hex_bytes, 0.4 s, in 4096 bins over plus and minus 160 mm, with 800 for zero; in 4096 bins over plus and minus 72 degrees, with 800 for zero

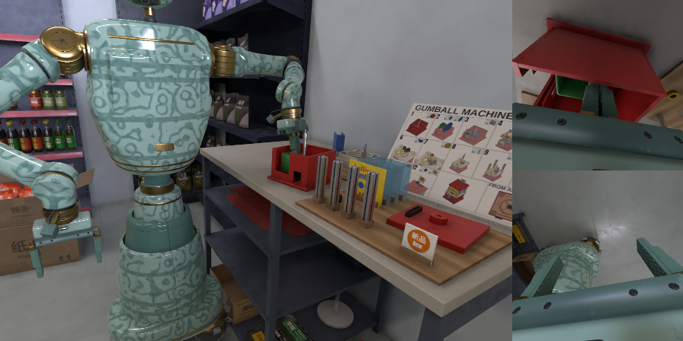R -436 437 617, 0 100 0, -86 0 -52, 110. L 145 239 991, 16 97 -19, 73 1 68, 2. Base. Camera 1143, 1 29 96, 100 -3 0

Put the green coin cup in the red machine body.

80080080080080080000080D801821800800800FFF800800800
